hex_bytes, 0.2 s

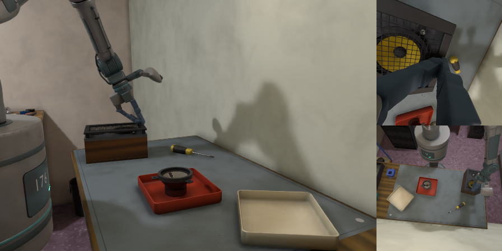R -194 212 1162, 40 91 11, 87 -42 25, 0. Base. Camera 1140, 0 19 98, 100 2 0

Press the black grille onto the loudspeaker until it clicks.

80082D77F8238017FCFF0800800800
